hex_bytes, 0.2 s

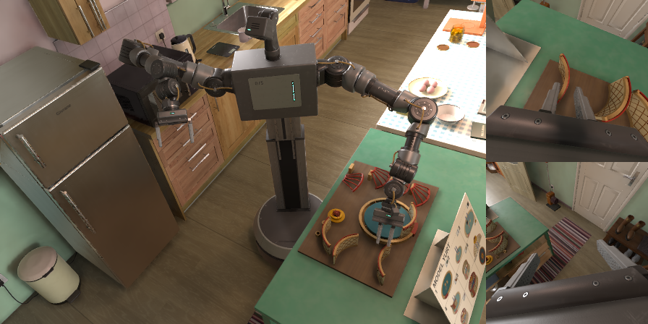R -400 900 1057, 7 64 -77, -94 -21 -27, 110. L 346 1299 790, -29 71 -65, -91 1 41, 28. Base. Camera 1437, -11 70 71, 99 15 0

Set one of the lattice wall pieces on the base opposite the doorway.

8008008008008008000007F580284E800800800BDC800800800
